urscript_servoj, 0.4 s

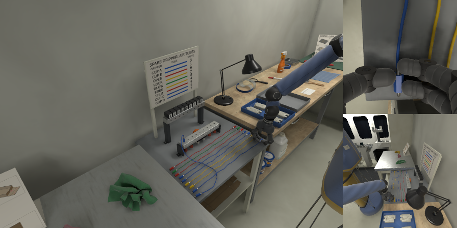R joints 78 62 -120 114 -50 -28 140, 555 -424 6, 12 -2 -99, 99 -9 12, 4, tips 0 -17 159, 15 6 161, -15 13 160. Torso joints 937. Base. Camera 176 684 941, 63 -55 -54, -69 -72 -7
servoj([1.3555, 1.0819, -2.1022, 1.9951, -0.8656, -0.4839, 2.4510])
rq_move(249)
set_thumb([0.000, -0.017, 0.159])
set_index([0.015, 0.006, 0.161])
set_middle([-0.015, 0.013, 0.160])
set_torso([0.937])
set_base([0.000, 0.000, 0.0000])

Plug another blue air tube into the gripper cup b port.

servoj([1.3608, 1.0861, -2.0989, 2.0034, -0.8756, -0.4837, 2.4564])
rq_move(255)
set_thumb([0.000, -0.012, 0.157])
set_index([0.015, 0.004, 0.159])
set_middle([-0.015, 0.010, 0.159])
set_base([0.000, 0.000, 0.0003])
